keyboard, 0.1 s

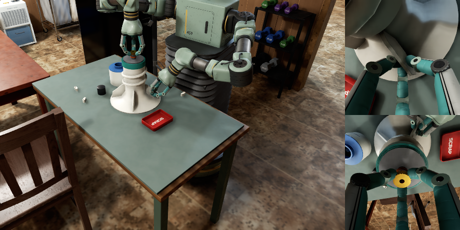R -156 534 1159, 0 100 1, 4 0 -100, 22, tips 0 -19 145, 16 8 146, -17 9 146. L -66 747 1153, -58 82 -1, -2 0 100, 0, tips 0 14 145, 5 -2 145, -4 -2 145. Base. Camera 1550, 2 61 80, 100 -3 0

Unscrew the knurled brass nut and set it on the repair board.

R> w1 q11 x15 L> z49
